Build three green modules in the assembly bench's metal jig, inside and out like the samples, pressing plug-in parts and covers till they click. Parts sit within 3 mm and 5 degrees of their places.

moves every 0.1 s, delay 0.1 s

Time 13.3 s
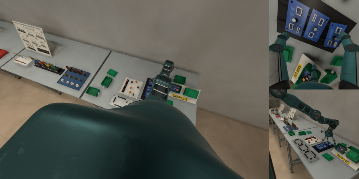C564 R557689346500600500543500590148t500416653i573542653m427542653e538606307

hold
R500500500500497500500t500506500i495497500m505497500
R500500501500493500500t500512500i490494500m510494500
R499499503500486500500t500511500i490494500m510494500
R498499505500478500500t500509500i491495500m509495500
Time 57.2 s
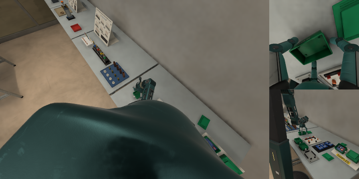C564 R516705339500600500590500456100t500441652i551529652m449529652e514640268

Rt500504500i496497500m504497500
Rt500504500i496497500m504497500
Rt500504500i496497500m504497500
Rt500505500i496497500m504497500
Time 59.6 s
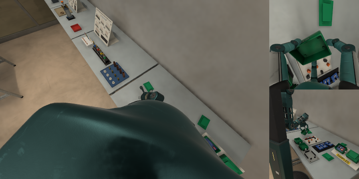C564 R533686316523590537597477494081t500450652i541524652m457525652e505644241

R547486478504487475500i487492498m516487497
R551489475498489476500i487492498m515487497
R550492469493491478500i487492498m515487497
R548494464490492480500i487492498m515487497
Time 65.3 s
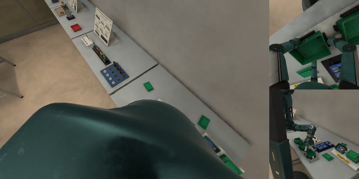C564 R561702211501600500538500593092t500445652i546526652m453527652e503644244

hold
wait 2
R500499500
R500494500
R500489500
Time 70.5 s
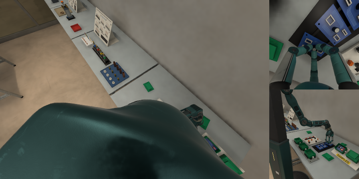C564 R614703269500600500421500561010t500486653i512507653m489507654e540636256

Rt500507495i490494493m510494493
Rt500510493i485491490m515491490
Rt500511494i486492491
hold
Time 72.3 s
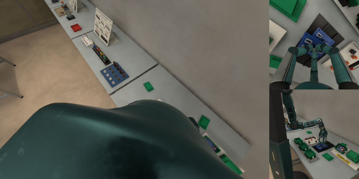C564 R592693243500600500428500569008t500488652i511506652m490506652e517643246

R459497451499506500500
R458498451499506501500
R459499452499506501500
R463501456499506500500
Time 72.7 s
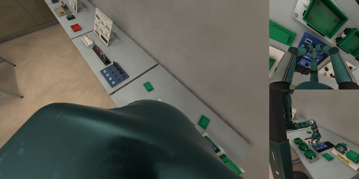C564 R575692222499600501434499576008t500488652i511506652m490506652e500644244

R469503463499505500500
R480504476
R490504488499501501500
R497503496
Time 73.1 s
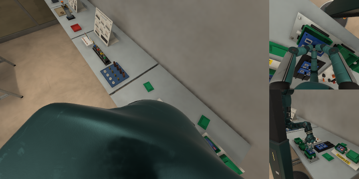C564 R564693209500600500439500579008t500488652i511506652m490506652e493642249

hold
hold
R500500500
hold
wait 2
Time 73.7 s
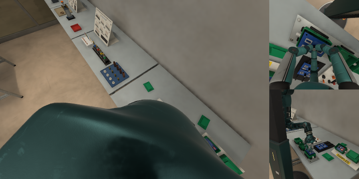C564 R563694209499600500439500579008t500488652i511506652m490506652e493642250

hold
R500503500501500500500
R500508500
R500513499502499500500
R500515499502499500500
R500514499
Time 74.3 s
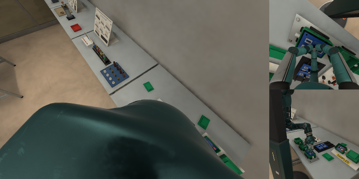C564 R563697209499600501439498579008t500488652i511506652m490506652e493643250

R500511500501500499500
R500508500
R500505500
R500503500
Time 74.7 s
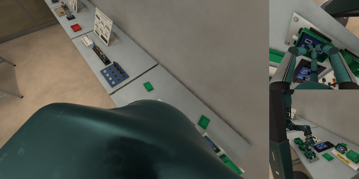C564 R563702208499600503438497579008t500488652i511506652m490506652e494643250

hold
Ri487492492
hold
Rt500507497i490494495m511494494
Rt500503499i497498498m504498498
Rt500499500i501500500m499500500
Rt500499500m499501500
Rt500498500i501501500m498501500
Rt500497500i502501500m498501500
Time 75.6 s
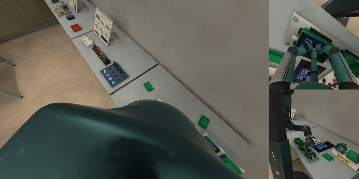C564 R563702208500600503438497579010t500486652i512507652m489506652e494643250

Rm497502500
Ri503502500
Rt500498500
Ri504502501m496502501
R500500500
R500492500i505503501m495503501
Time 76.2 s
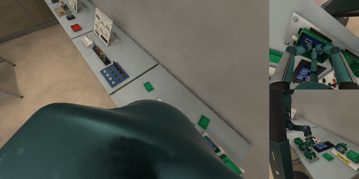C564 R563702208500600503438497579012t500484652i512507651m489506651e494643250

R500483500
R501483502t500501501i502501501
R503488506i499500500m500500501
R511492515t500500501m501500500
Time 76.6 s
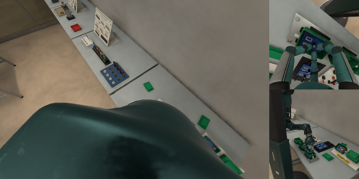C564 R563697209500600503438497579019t500483652i516509652m484509652e494643250

R519493526499500500500
R528497537
R532500544
R535502547500500500500
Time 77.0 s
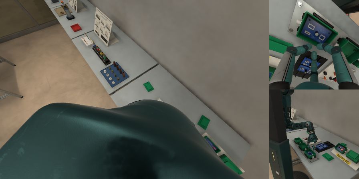C564 R571695219500600502438498579018t500483653i515509652m485509652e496643246

R535502548
R535502548500501500500
R534502547500501499500
R532502545
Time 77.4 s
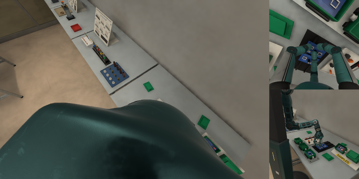C564 R585695238500600501439499579018t500483653i515509652m485509652e509644244

R529502541500500500500
R522501530500500500500
R514500518
R506500508
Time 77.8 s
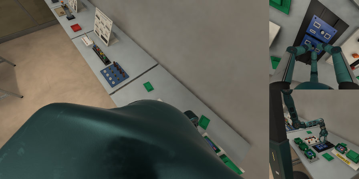C564 R597696255500600500439500579018t500483653i515509652m485509652e523642249

hold
hold
hold
hold
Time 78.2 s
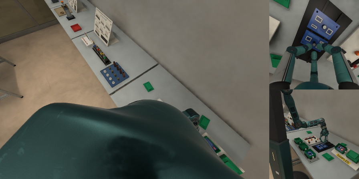C564 R599696257500600500439500579018t500483653i515509652m485509652e525642250

hold
hold
R499504500t500497499i501501500m498501500
R499509499
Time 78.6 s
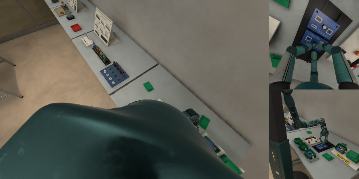C564 R599696257500600500439500579018t500483653i515509652m485509652e525642250

R499514499t500498500
R500516500
R500513500
R501507500
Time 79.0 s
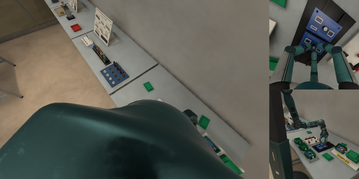C564 R598701257500600500439500579022t500480652i516509652m483510652e525642250

R500503500
hold
hold
hold
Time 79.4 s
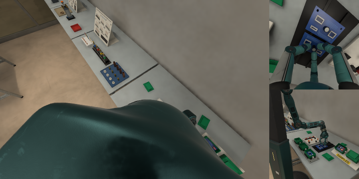C564 R599704257500600500439500579022t500481653i516509652m483510652e525642250

Rt500505500i496498500m504498500
hold
Rt500506500m504497500
Rt500505500i496498500m505497500
Rt500505500i496498500
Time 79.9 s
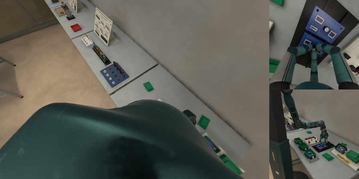C564 R598703257500600500439500579014t500485653i513508652m487508653e525642250

Rt500501500i496498500m501500500
Rt500504498i497498498m504498497
Rt500508496i492495495m510494494
Rt500509495i491495494m511493493
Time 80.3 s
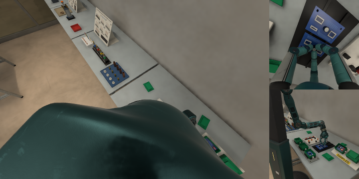C564 R599703257500600500439500579010t500488653i511507653m488507653e525642250

Rm510494495
hold
Rm510494495
hold
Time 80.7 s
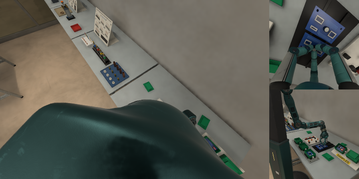C564 R598704257500600500439500579008t500488652i511506652m489507652e525642250

hold
R500496500
R500491500
R500483500
R500475500
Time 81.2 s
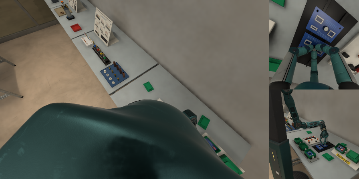C564 R598701257501600500439500579008t500488652i511506652m489507652e525642250

R500468500
R500463500
R500462500
R501464500t500509495i489494494m512493493
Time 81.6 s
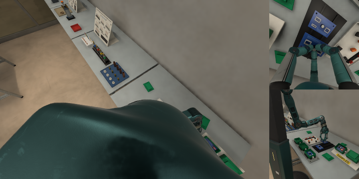C564 R599687257501600500439500579008t500488652i511506652m489507652e525642250

R501472500t500510495i488493493m513492492
R500482500t500509496i489494494m512493493
R499492500t500508497i491495495m510494495
Rm509494495
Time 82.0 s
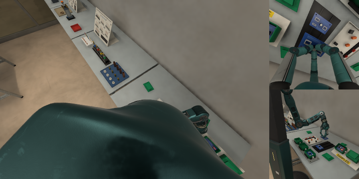C564 R598677257501600500439500579008t500488652i511506652m489506652e528641251

hold
hold
B500500496
B500500485
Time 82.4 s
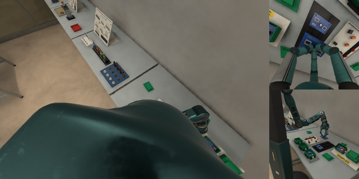C564 R598677257500600500439500579008t500488653i511506652m489507652e528641251

B500500468
R501500499 B500500452
B500500439
B500500431
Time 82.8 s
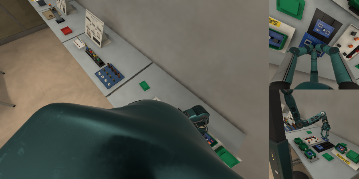C564 R599677257501600500439500579008t500488653i511506652m489507652e528641251

R500500499 B500500427
B500500429
B500500435
B500500444
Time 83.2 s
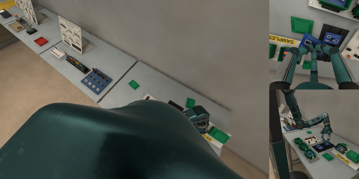C564 R599677257500600500439500579008t500488653i511506652m489507652e528641251

B500500457
B500500474
R500499501 B498500490
R499499502 B490500497
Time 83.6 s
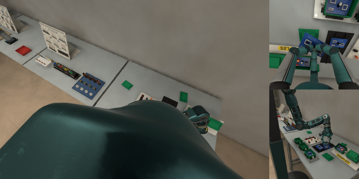C564 R599677257500600500439500579008t500488653i511506652m489507652e528641251

B476500495
B461500491
B450501487
B442501484
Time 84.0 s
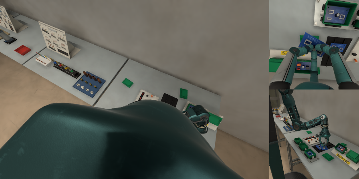C565 R598677256500600500439500579008t500488653i511506652m489507652e529641251

B439501484
R500500500 B440501485
B447501486
B457500489
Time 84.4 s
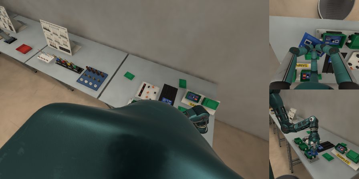C564 R599677257501600501439500579008t500488653i511506652m489507652e530641255

B470500493
B485500496
hold
hold
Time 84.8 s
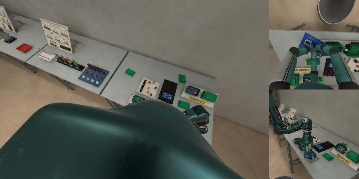C564 R599676258501600501439500579008t500488653i511506652m489507652e529641253

hold
hold
hold
R496498499501502498500
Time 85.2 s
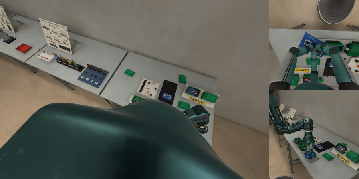C564 R598677257500600500439500579008t500488653i511506652m489507652e528641250

R493498503503505495500
R487497509506510490500
R480496513509516485500
R475494514512519483500t500508496i491496496m509494495
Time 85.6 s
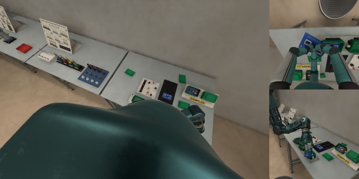C564 R595676259511599506448501585008t500488653i511506652m489507652e523642249

R472494514516520483500
R473494515519520485500t500509495i491496495m510493494
R474496516520520488500t500510495i489495494m511493494
R474498517522519491500t500511494i488494493m513492493
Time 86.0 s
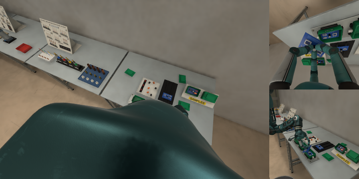C564 R585673266538590521473489596008t500489652i511506652m489507652e507644243

R473499518523519494500i487494493m513492492
R473500520524519499500i487494493m513492492
R474501522524520503500i487494493m513492492
R477502526524520506500
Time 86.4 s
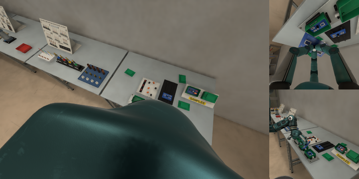C564 R574672274551578536499459591008t500489652i511506652m489506652e494642234

R479504530523519510500
R479505532522519513500
R477505534521519516500
R474505533520518518500
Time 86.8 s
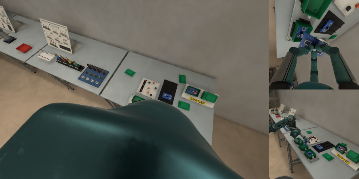C564 R564674287553572545530435570008t500489652i511506652m489506652e493642231

R471506532520518519500
R469506530518517519500
R467506528516517520500
R466506526514517521500
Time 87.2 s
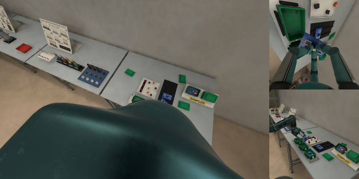C564 R552676300547573551562433539008t500489652i511506652m489506652e495642230

R465507524512517522500
R465508522509517524500
R465508519505518525500
R467509517500518525500
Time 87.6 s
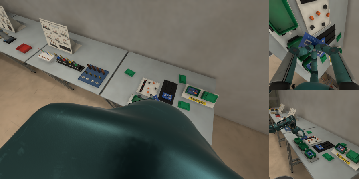C564 R537679309536579551588453511008t500489652i511506652m489506652e496642228

R468511515496519524500i487494492
R470512513491519523500i487494492
R471513510488519522500i487494492
R474513509485519519500i487494493
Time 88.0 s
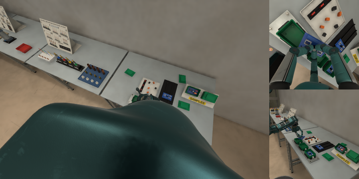C564 R523684314519592535598484487008t500489652i511506652m489506652e501643232

R476514507482519517500i487494493
R479515505482516513500i487494493
R484515503484513510500i487494493
R490512502489508506500i487494493
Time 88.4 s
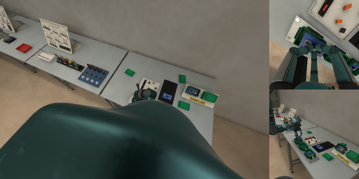C564 R513691316504600508594499465008t500489652i511506652m489506652e506644242

R496507501495504503500i487494493
R499503500t500508496i491497496m509494495
Ri491497496m509494495
Ri491496495m509494495
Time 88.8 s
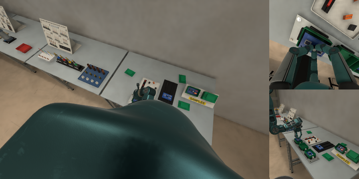C564 R511694316500600500591500459008t500489652i511506652m489506652e508644246

R500500500i491496495m509494495
Ri491496495m509494495
Ri491496495m509494495
Ri491496495m509494495
Ri491496495m509494495
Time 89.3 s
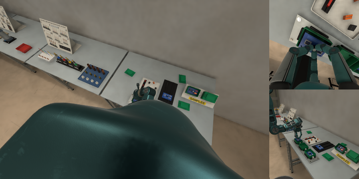C564 R511694316500600501591500459008t500489652i511506652m489506652e508644246

Ri491496495m509494495
Ri491496495m509494495
Ri491497495m509494495
R500501500i491497495m509494495
R500504500499500500500i491497496m509494495
R500507500498500501500i491497496m509494495
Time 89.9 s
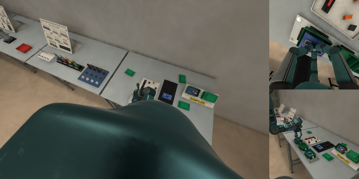C564 R511694316500600501591500459008t500489652i511506652m489506652e508644246

R500511501498499501500i491497496m509494495
R499515501498499501500i490496495m509494495
R499515501i490496495m509494495
R500512500i490496495m510494495
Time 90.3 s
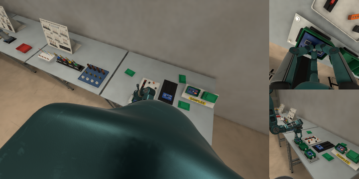C564 R510699316499600497592500460008t500489652i511506652m489506652e508644247

R500508500i489496495
R500506500t499509495i489496494
Rt499510495i487495494m511493494
Rt499511495i486494493m513492493
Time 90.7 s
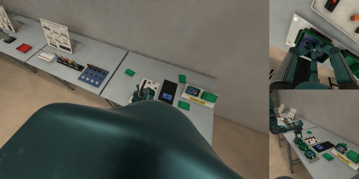C564 R511702317499600498592500460008t500489652i511506652m489506652e508644248

Ri486494493
Ri486494493
R500503499i486494493
R500501498i486494493
R499498498i486494492
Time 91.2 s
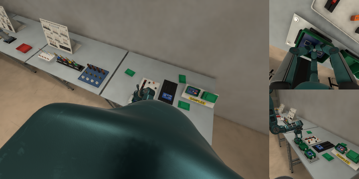C564 R511702317499600498592500460008t500489652i511506652m489506652e508644248

R499495498i486494492
R499493499i486494492
Ri486494492
Rt500507496i490497495m510495495
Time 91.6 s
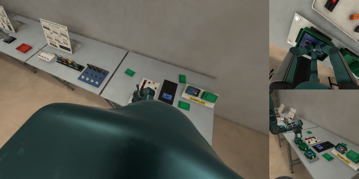C564 R510700316499600498592500460008t500489652i511506652m489506653e508644247

Ri490497495
Ri490497495
Ri490497495
Ri490497495
